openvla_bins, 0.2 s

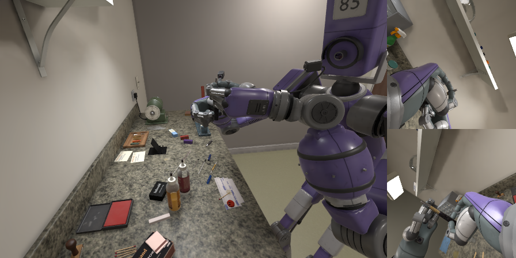R 58 -31 433, 38 40 -84, -92 22 -31, 1, tips 17 35 106, 19 56 109, 6 45 63, -10 43 56. L 46 -104 420, -60 -45 66, 80 -31 51, 0, tips 19 -37 106, 19 -54 108, 6 -45 62, -10 -43 55. Camera 503, -4 -91 -41

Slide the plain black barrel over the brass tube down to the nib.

128 124 126 128 128 128 0 128 128 128 128 128 128 128 128 128 128 128 128 128 128 128 128 128 128 0 128 128 128 128 128 128 128 128 128 128 128 128
